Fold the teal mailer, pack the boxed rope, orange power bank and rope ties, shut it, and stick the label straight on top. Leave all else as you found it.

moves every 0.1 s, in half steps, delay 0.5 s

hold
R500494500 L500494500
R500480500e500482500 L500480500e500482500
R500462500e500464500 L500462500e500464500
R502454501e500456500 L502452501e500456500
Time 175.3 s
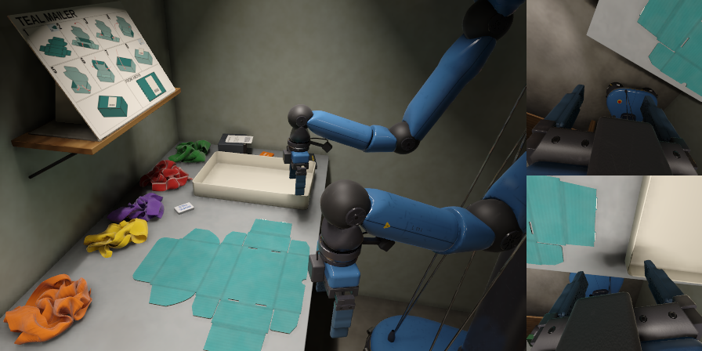C529 R528651510500600500489500599094e606609510 L531635370500600500489500599094e605600389

R502454501e500458500 L502454501e500458500
R502460501e500460500 L502460501e500460500
R500474500e502466501 L500474500e502466501
hold
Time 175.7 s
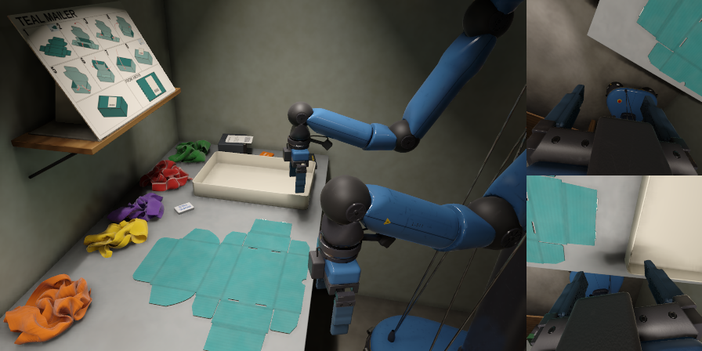C529 R527647510500600500489500599094e606605510 L531631370500600500489500599094e605596389

hold
hold
hold
hold
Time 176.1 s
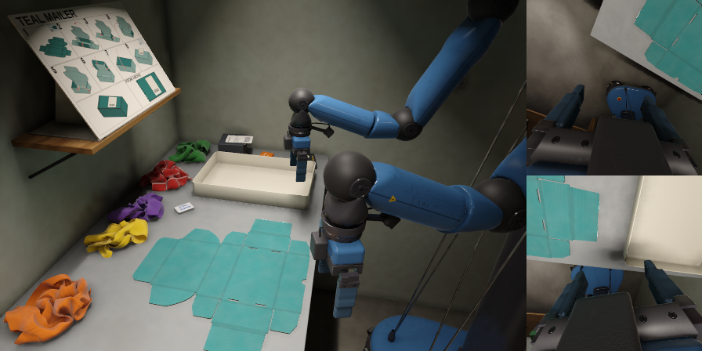C529 R528638510500600500489500599094e606596510 L531622370500600500489500599094e605588389

hold
B503503498
B508506494
B512510490
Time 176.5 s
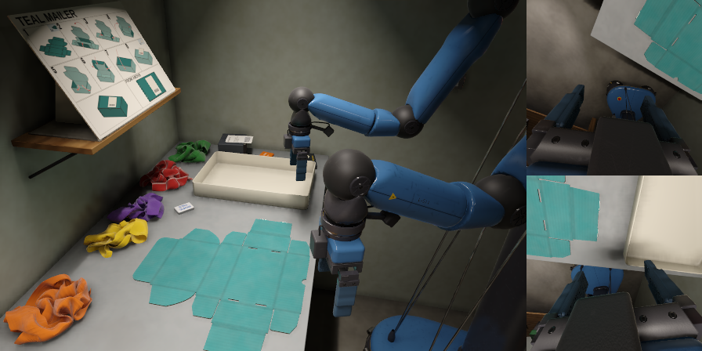C529 R527639510500600500489500599094e606596510 L531622370500600500489500599094e605587389

B516513488
B520516485
B524519482
B526521480
B528523478
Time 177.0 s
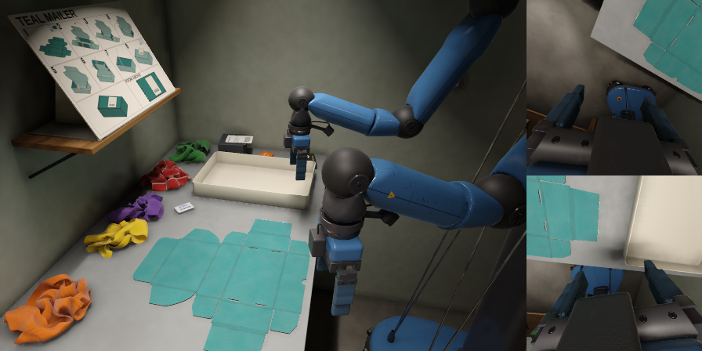C529 R527638510500600500491500600094e604596508 L529622370500600500491500600094e601587388

B530524477
B532525476
B533525475
B533526475
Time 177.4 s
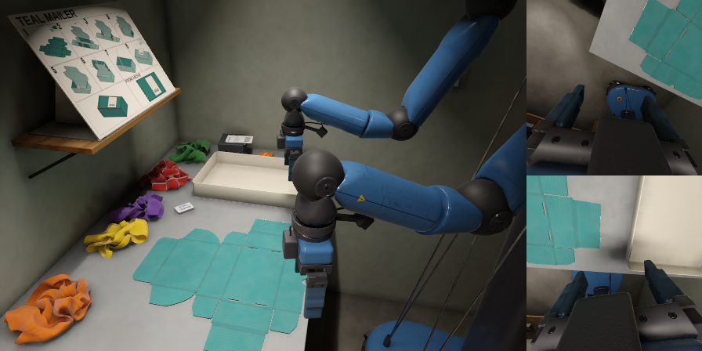C529 R520638509500600500496500600094e597596502 L515622369500600500496500600094e588587382

B532526475
B531525476
B530523477
B528522479
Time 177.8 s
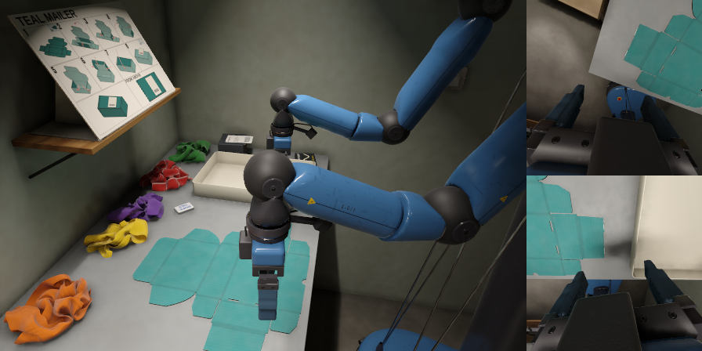C529 R512638507500600500503500600094e588596495 L497622368500600500503500600094e570587376

B525520481
B521517483
B518514486
B514512489
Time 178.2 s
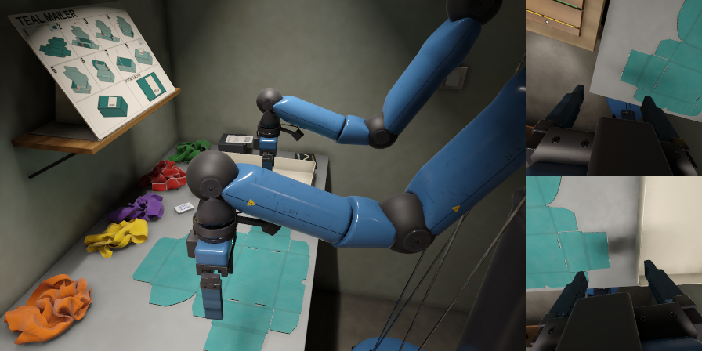C529 R503639506500600500511500599094e578596489 L477623369500600500511500599094e551587372

B510509492
B506505495
hold
hold
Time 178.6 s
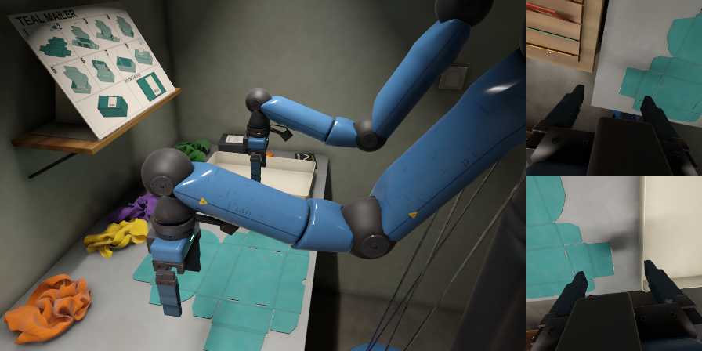C529 R496639507500600500516500599094e571596485 L462623371500600500516500599094e537587369

R523518465500468500500 L525526535
R545538426502438501500 L548556569
R552546411501428502500 L555568579500502500500
R551544413501426502497 L555566575
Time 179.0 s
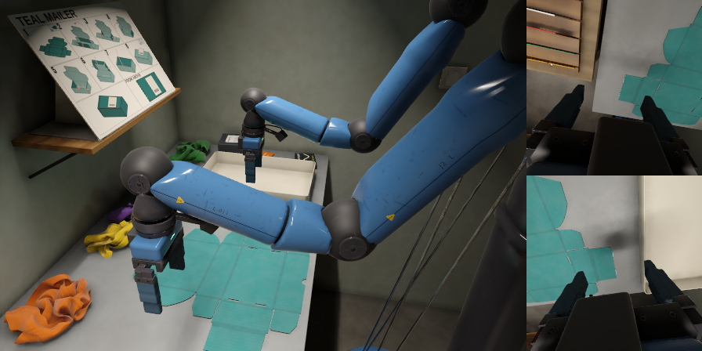C529 R493639506500600500518500598094e568596484 L457623371500600500518500598094e533587369

R551544413502426501500 L554568577
R549546414500428500496 L552568578500502500500
R549546414500428500500 L554566579
R549546414500428500500 L554566577
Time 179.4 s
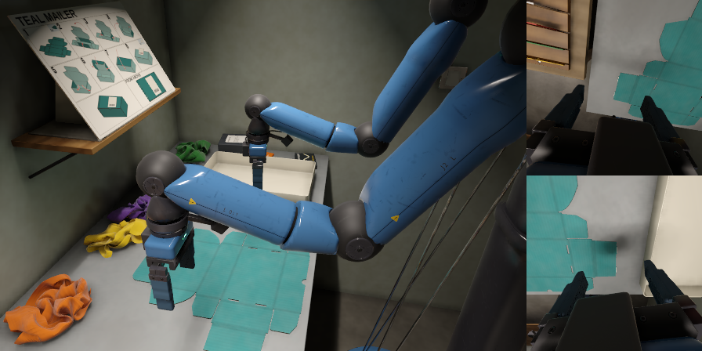C529 R500644496500600501488499599094e579600478 L463631381500600500518500598094e542593373

R549544414500428500500 L554566577502502501500
R548546416499430502500 L552566576
R539562434499444502500 L552568576
R526574456500462500497 L550570571
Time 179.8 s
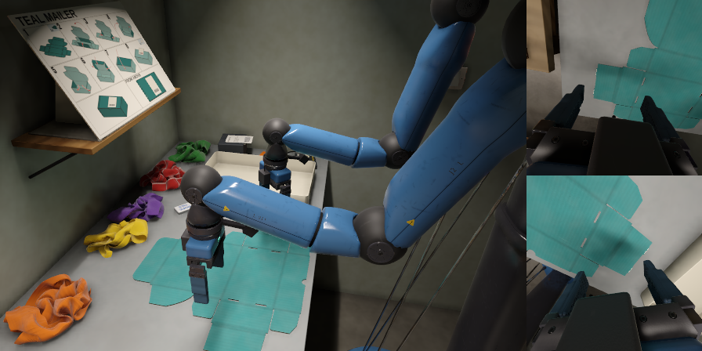C529 R511654477498600501436498577090e593603473 L475646398500600499520501598094e552597377

R513550477500482500497 L533574550500502500500
R502516492498494499497 L515574525
R500502500498500499497 L505556510
L501534502
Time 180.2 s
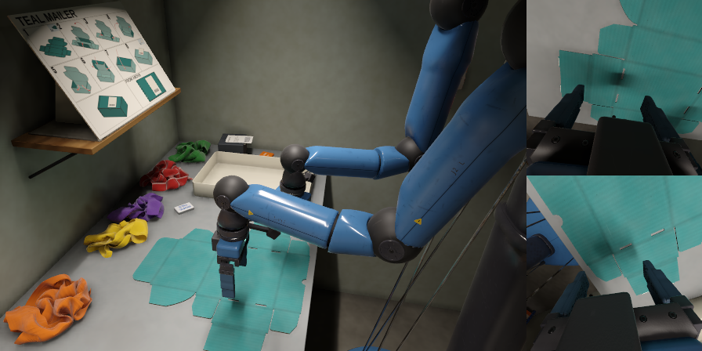C529 R521665459497600501406497534090e602604472 L487661416500600500521500598094e559599381

L500516500502500501500
R500498500
hold
hold
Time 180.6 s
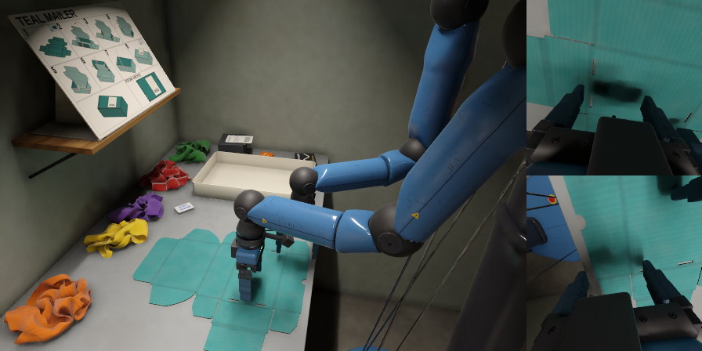C529 R524674454497600500402497521087e603604472 L493677425500600499522501598094e558598384

hold
hold
R498500499
hold
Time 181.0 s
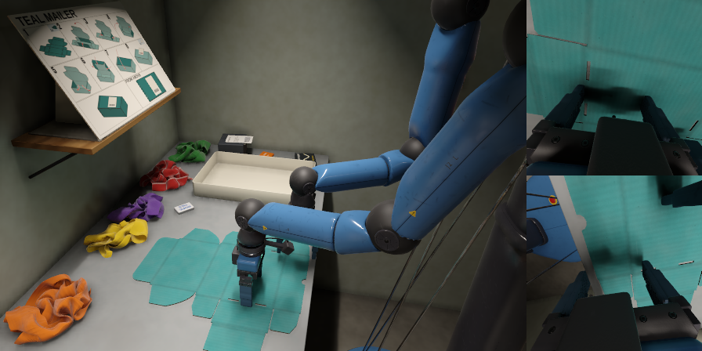C529 R524673454497600500402497521087e603604472 L493679425500600500522500598094e558598385

hold
hold
R496514499501500498500 L501514498
R496528499499500496500 L501520498
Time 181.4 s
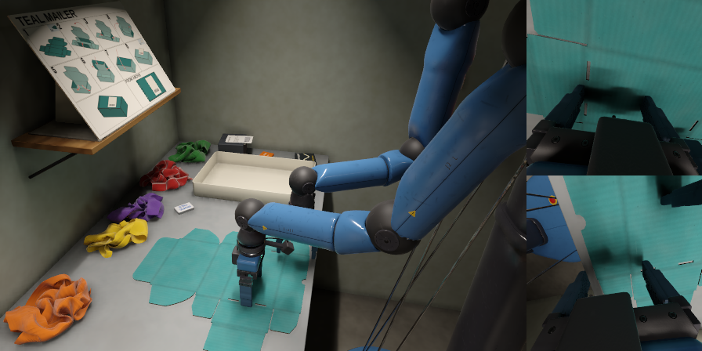C529 R524674454497600500402497522087e603604472 L493679425500600500522500598094e558598385

R496530499499500496500 L501522498
R494524500499500496496
R489514501
R491506502500500500488
R494510500501500504500
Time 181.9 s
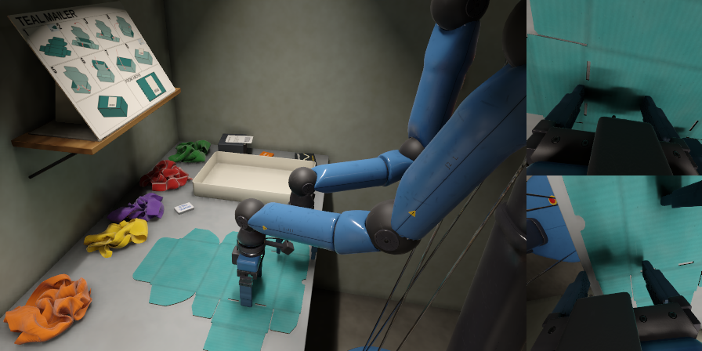C529 R524676454498600501402498522087e601604472 L493679425500600500522500598094e557598385

R493512502500500506500
R493514502
hold
hold
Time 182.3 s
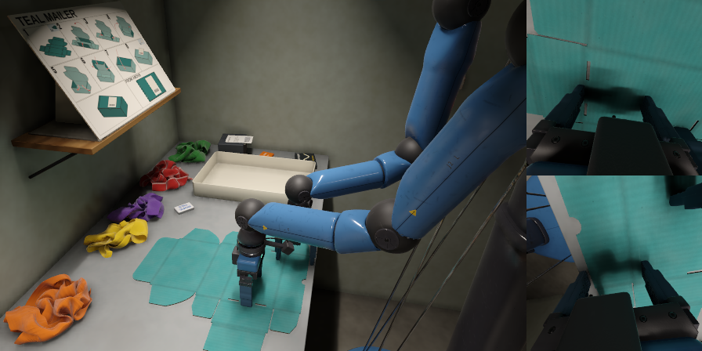C529 R523679454500600500402500522077e599604471 L493679425500600500522500598094e557598385

R493512502502500501500
R493506502497500489500
R493500502493500475497
R493496502493500467500
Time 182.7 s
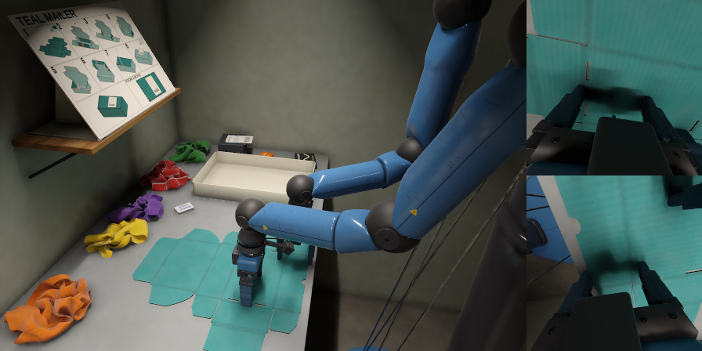C529 R523679454499600500402499522076e599604471 L493679425499600500522500598094e557598385

R493494502492500464500
R491492502491500462500
R491494502491500462500
R491496502493500469500
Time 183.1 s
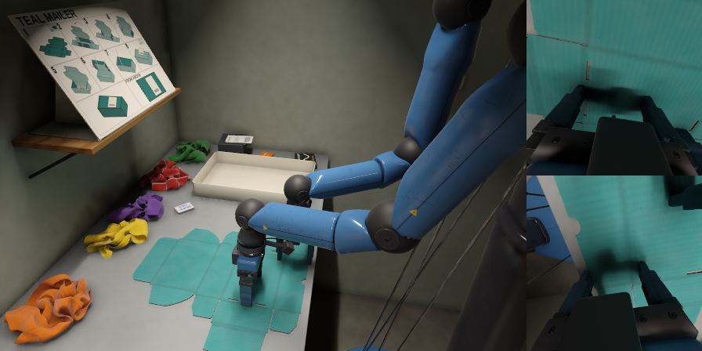C529 R523679454505600499403506522074e594603470 L493679425499600500522500598094e557598385

R493498502494500477509
R498500501499500498500
R502500501505500518518
R504498499508500530500
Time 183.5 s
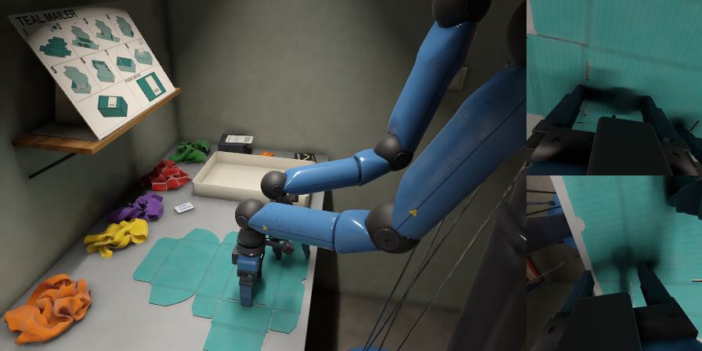C529 R522676454532595493408533520072e577600469 L493679425500600500522500598094e557598385

R507496498507500531487
R511498497508500536500
R516502496509498540460
R518502497508500542500
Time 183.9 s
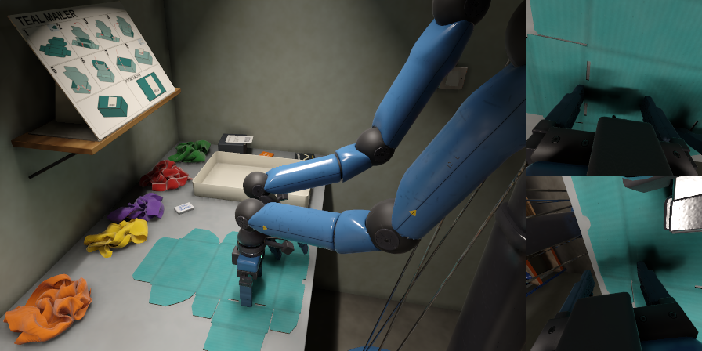C529 R522675454539591491411540520074e576599469 L493679425500600500522500598094e557598385

R516502496508500542480
R511508499510500543500
R506512500510500543500
R502514501508500542500
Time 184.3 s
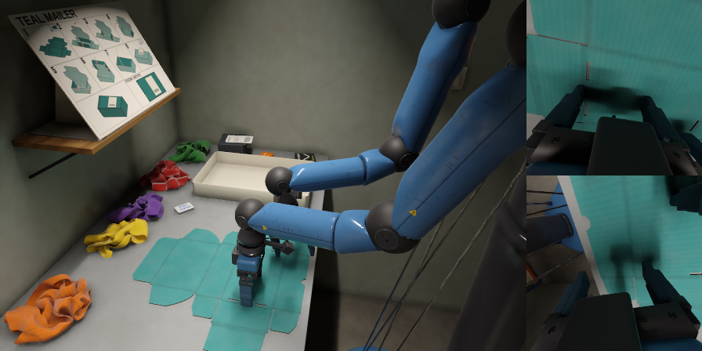C529 R525674454514599497403514522073e596604471 L493679425500600500522500598094e557598385

R500514500507500538500
R498508499505500525500
hold
R496502501
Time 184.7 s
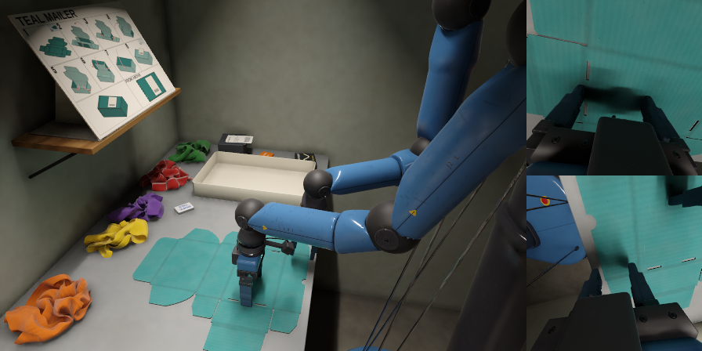C529 R529674453480598505404480521045e616604477 L493679425500600500522500598094e557598385

hold
hold
hold
R495504503
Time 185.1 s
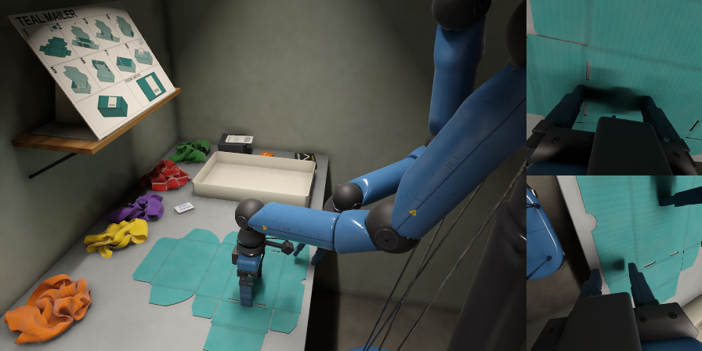C529 R529676453458590509412457519045e623602481 L493679425500600500522500598094e557598385

hold
hold
R496502501
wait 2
R489502503496500484540
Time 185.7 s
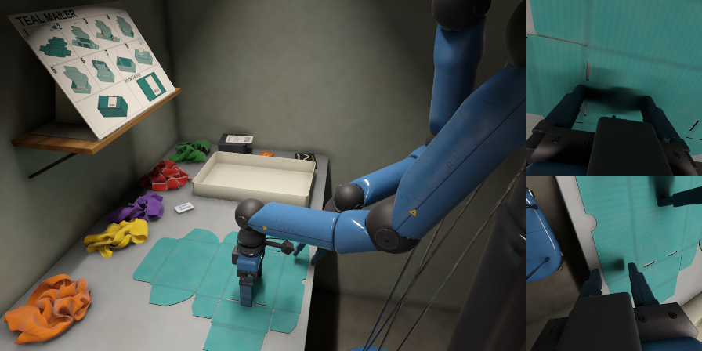C529 R529676453458590509412457520045e623602481 L493679425500600500522500598094e557598385

R482502505493500469540
R478500504492500464540
R480500502492500464540
R482500503492500464540
R482500505493500469530
R487510502496500480500
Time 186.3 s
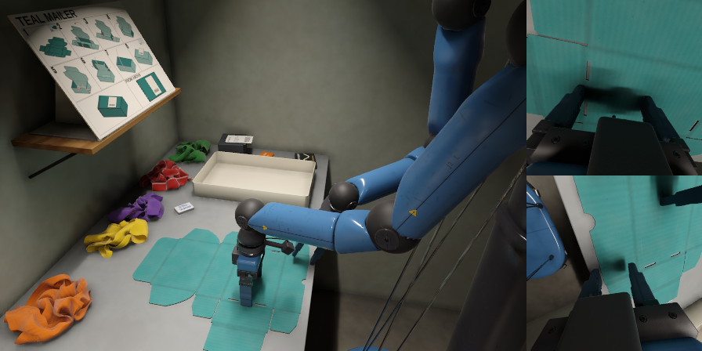C529 R528676453469595507407468521045e618603478 L493679425500600500522500598094e557598385

R494524500
R498528501
R497522503500500500482
R493514502
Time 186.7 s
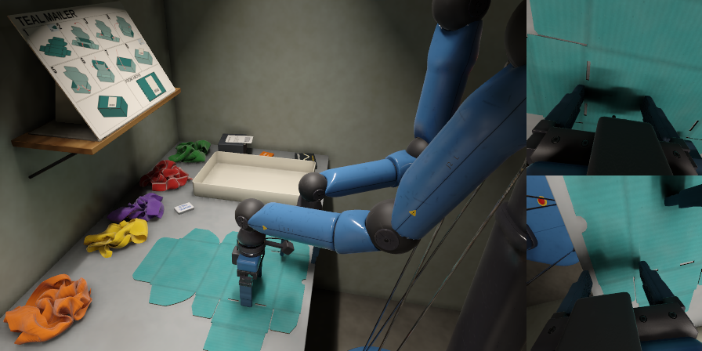C529 R524676454494600501403494522092e604604472 L493679425500600500522500598094e557598385

R489514503
R486514504
hold
hold
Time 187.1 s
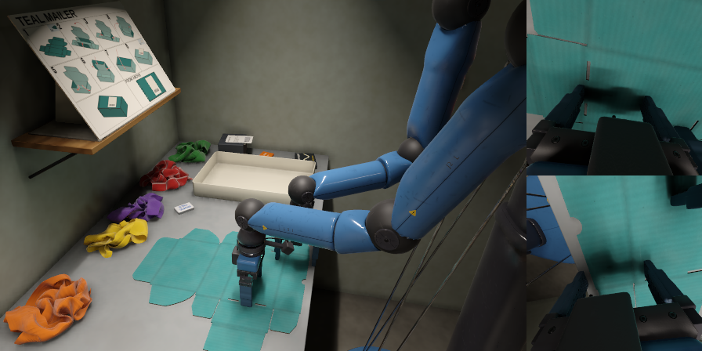C529 R524680454497600500402497522093e601604472 L493679425500600500522500598094e557598385

hold
hold
R491508503496500484490
R491502503493500469500
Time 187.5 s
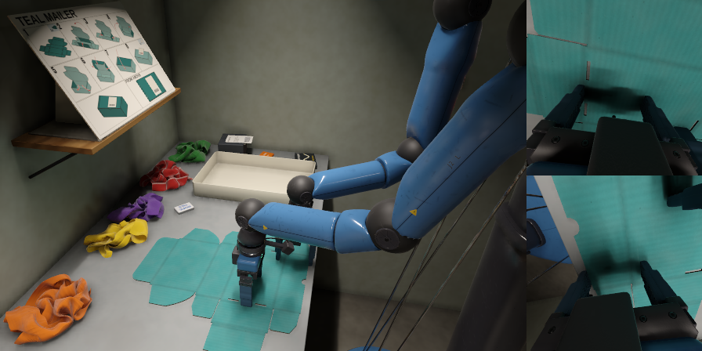C529 R523680454497600501402497522081e600604471 L493679425499600500522500598094e557598385

R489498503491500460500
R489498503491500460500
R487498502491500462500
R486498504491500462500
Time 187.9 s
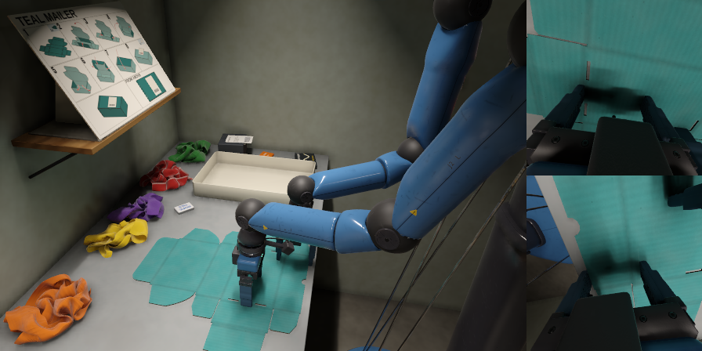C529 R523679454501600500402501521080e598604471 L493679425499600500522500598094e557598385

R487500502491502466500
R487502502494502473500
R493504502496500484500
hold
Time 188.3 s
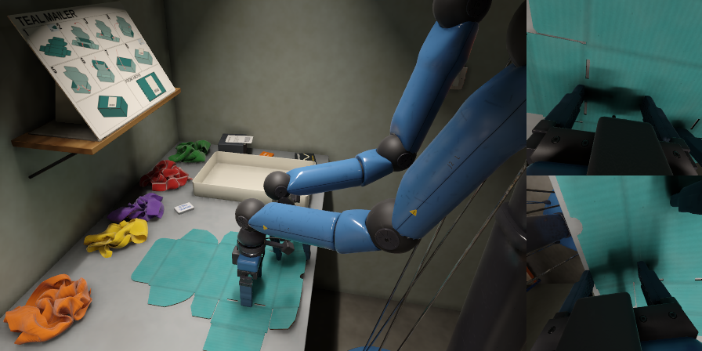C529 R522676454528596494406529520073e581601469 L493679425499600500521500598094e557598385

hold
R498508501502500513500
R502504501505498526503
R504500499507498531500
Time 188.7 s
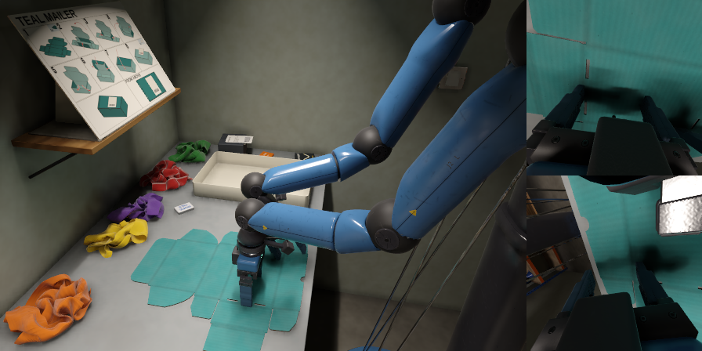C529 R521674455546588490414547519068e568596469 L493679425500600500521500598094e557598385

R509496498507498531489
R513498498508498536500
R516502496509500540478
R515504498508500542500
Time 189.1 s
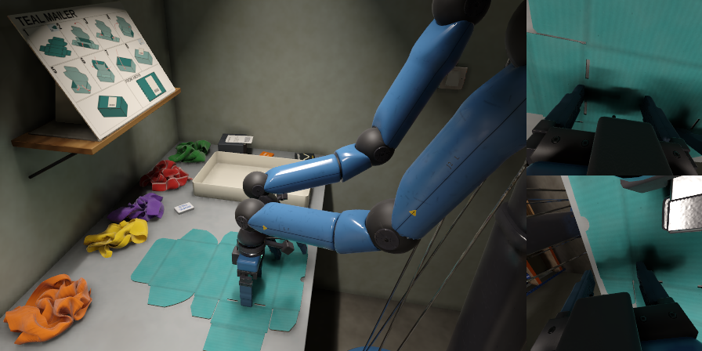C529 R521675455537593492409538519070e576599469 L493679426500600500521500598094e557598385

R513506498508500542473
R509508498508500542500
R504512499508500542500
R500514500508500542500
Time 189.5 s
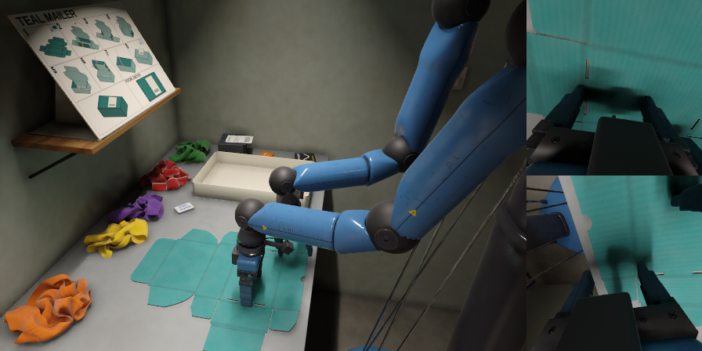C529 R525674454510600498402510520072e596604471 L493679426500600500521500598094e557598385

R498514501509500540500
R496508501505500525500
hold
hold
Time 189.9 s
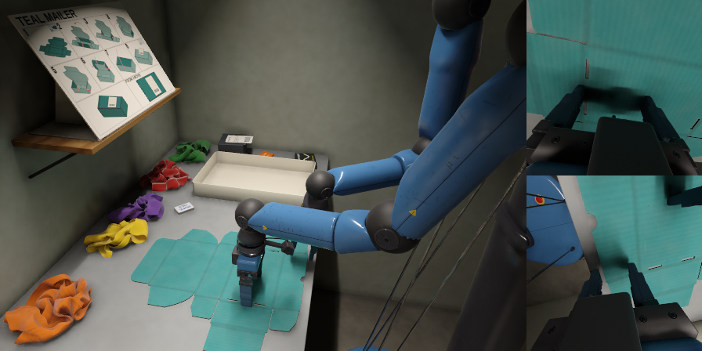C529 R528675453477597505405476519045e615604476 L493679426500600500521500598094e557598385

hold
R487500502
R480496504
R482486505
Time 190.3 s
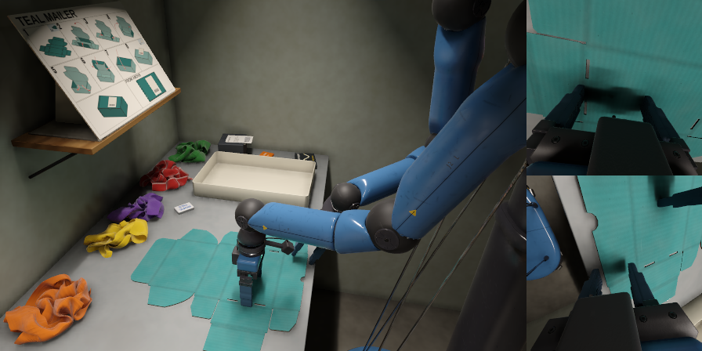C529 R528676453459591509411458518045e622602480 L493679426500600500521500598094e557598385

R482474503
R478468504
R474468503
R470468503
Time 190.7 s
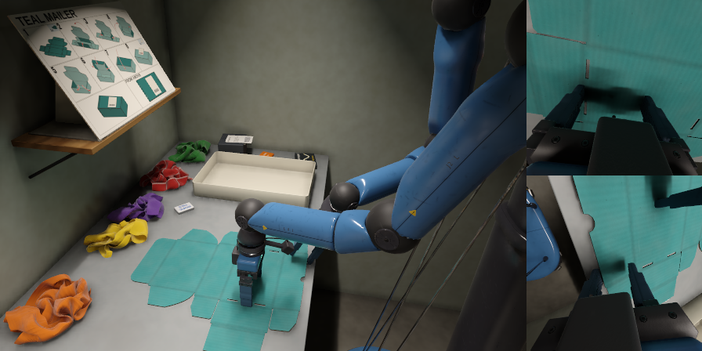C529 R527676454459591508411458518046e621603479 L493679426500600500521500598094e557598385

R465468504
R458472506498500499500
R456478508498500491500
R460490507496500480500
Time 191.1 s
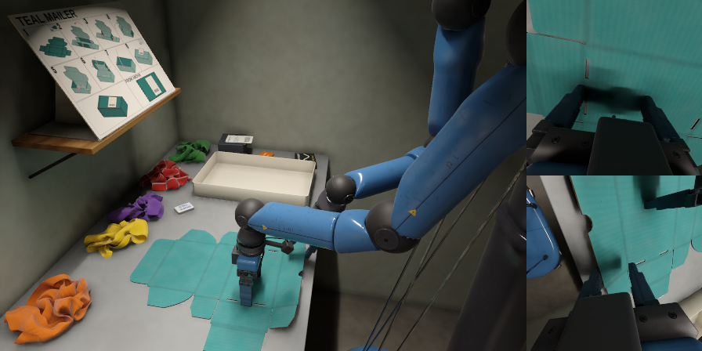C529 R524670455460591509411459518046e620603479 L493679426499600500520500598094e557598385

R467500505494500473500
R469508505493502469500
R472510504493502467500
R474512505493500467500
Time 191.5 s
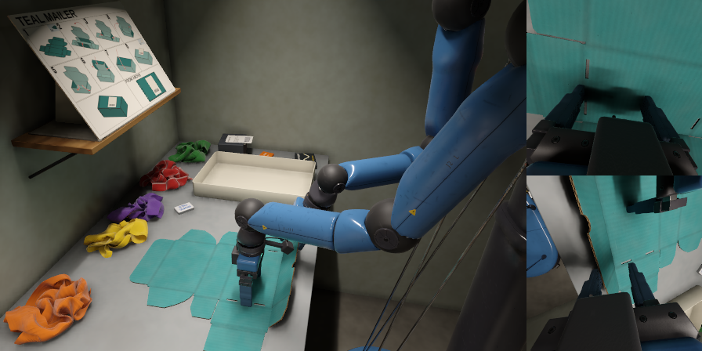C529 R518664456463593508409462518045e615604476 L493679426499600500520500598094e557598385

R476514503493500469460
R484520504496500480460
R493524502500500494460
R502518501500500500500
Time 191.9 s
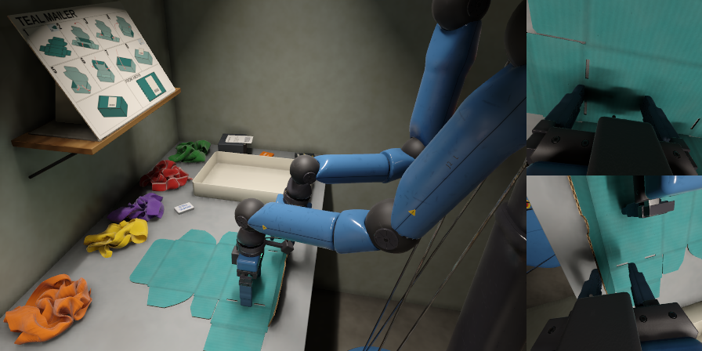C529 R513665457486599503403485520045e598604471 L493679426499600500520500598094e557598385

R507506498
R511502499500500500469
R509500498 L503520497
R507500498 L503516497
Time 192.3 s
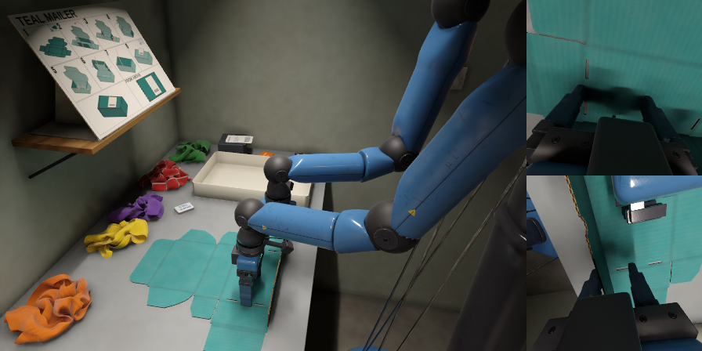C529 R510668457501600500402501520045e588602470 L493679426500600500520500598094e557598385

R504500499 L506512495
R504500499 L506510495
hold
hold
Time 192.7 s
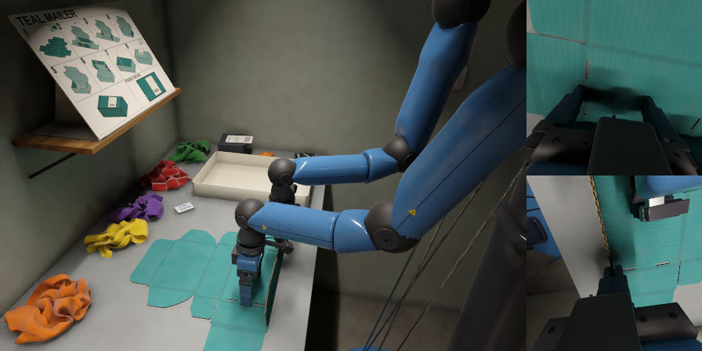C529 R514669456501600500402501519003e591603470 L493679426499600500520500598094e557598385

L503510497
hold
L504504495501506498469
L505474485500522500500
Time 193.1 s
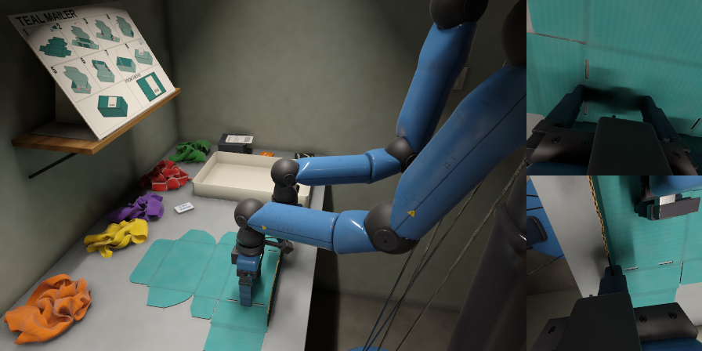C529 R514669456500600500402500519003e593603470 L493679426500600500520500598094e558598385

L504440474500542500460
R501502498 L504428474500558500461
L508434473500570500465
L508440473498574499500
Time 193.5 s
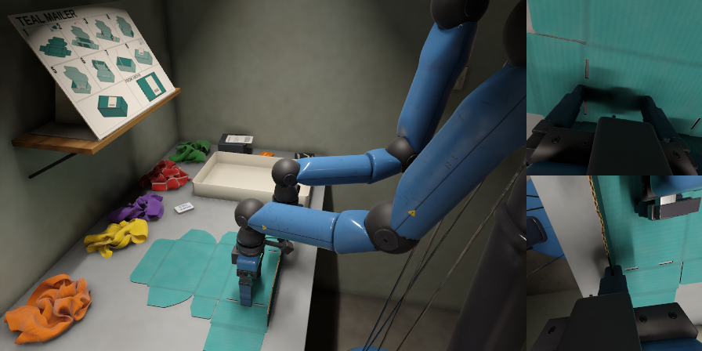C529 R515669456500600500402500519003e593603470 L493679426500600500522500598093e558598385

L509448471499574498489
L512460468501574498500
L520474462500574500500
L525486458498574499500
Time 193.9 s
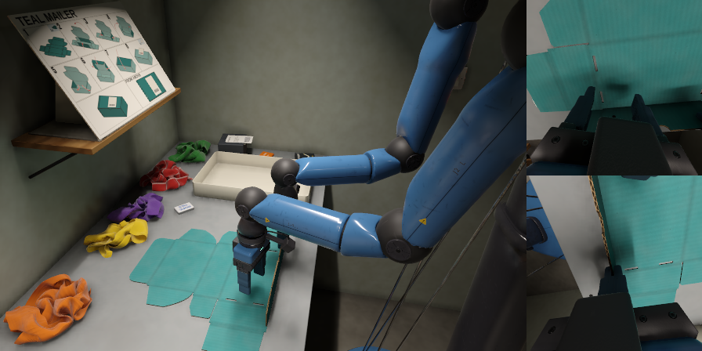C529 R514669456500600500402500520003e593603470 L494666420499600501559500580047e563600380

L528500454498574499500
L526522456500568500500
L522544463500556500500
L513562479500534500500
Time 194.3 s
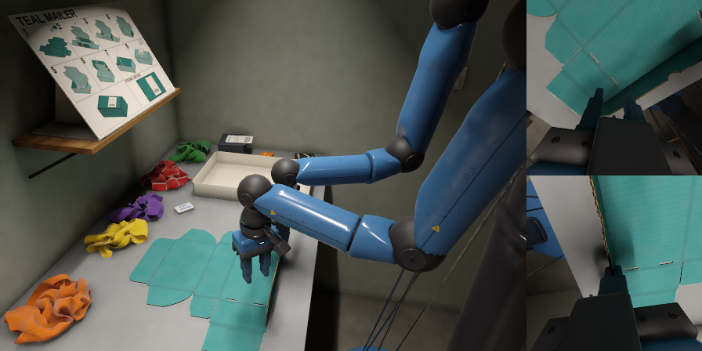C529 R514669456500600500402500520003e593603470 L497657413500600500593500536036e568602376

L500566494
L475540499
L453512503
L448500514
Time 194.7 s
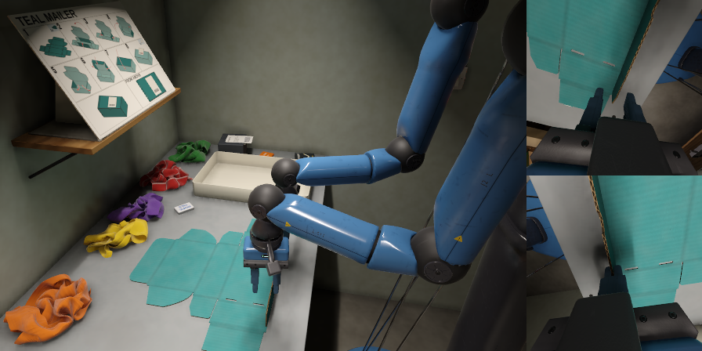C529 R514669456500600500402500520003e593603470 L503661404500600500599500486036e576604371

L452500527
L463500541
L478498552
L498498556
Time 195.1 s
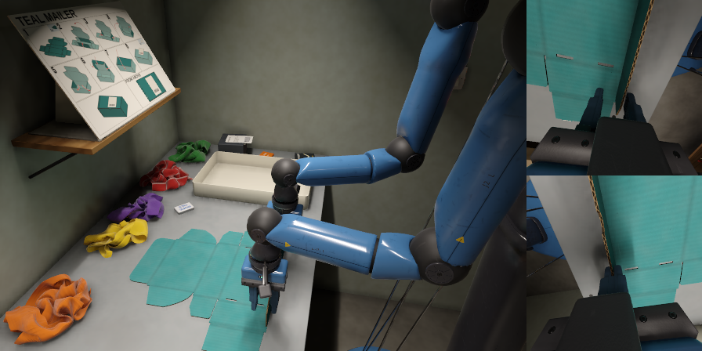C529 R515669456500600500402500520003e593603470 L498670403500600500598500481036e572603373

L515498555
L527500544
L533500529
L533500516
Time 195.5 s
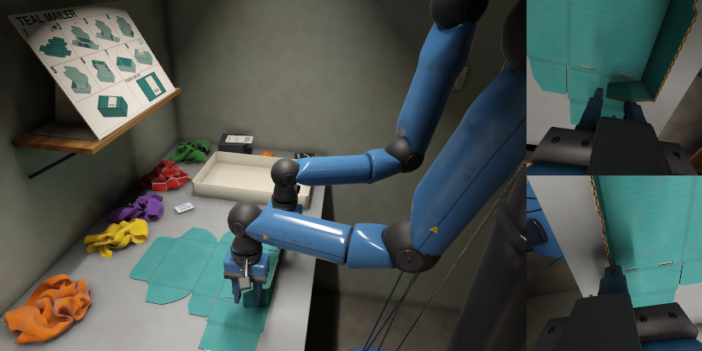C529 R514669456500600500402500521003e593603470 L490670411500600500598500481036e562600378

L529500509
L515500505
L504494501
L483458495
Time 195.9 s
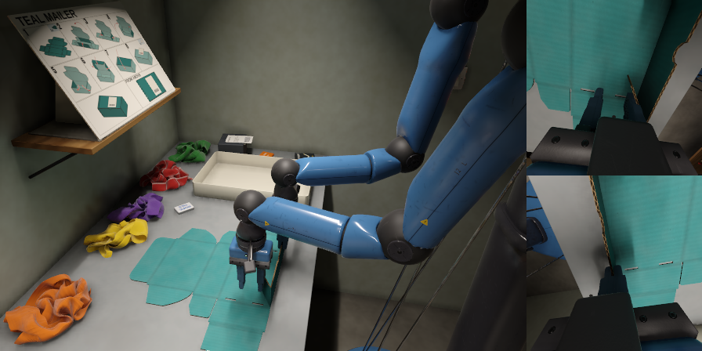C529 R514669456500600500402500520003e593603470 L495670420500600500598500481036e563600380

R500502500 L467426486501494498521
R513500498 L466440473507468496500
R525500495 L476472463513438491538
R520500496 L479490460514424489500
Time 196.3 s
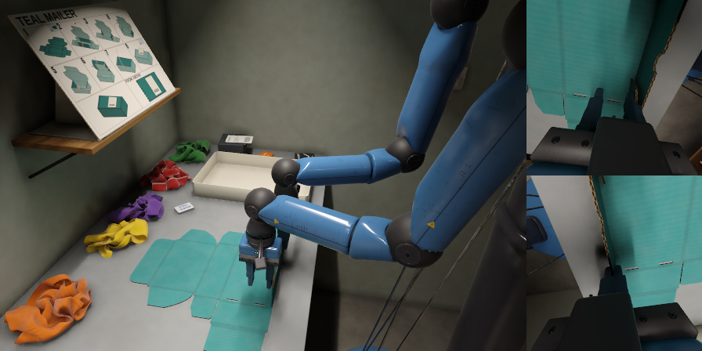C529 R515669456500600500402500519003e593603470 L499669422500600500598500481036e566601379

L474496463514424489540
R502496501496500499500 L464508473513426485527
R501490504492500500500 L453520482514426481500
R501488504489500501500 L447528490513426479500
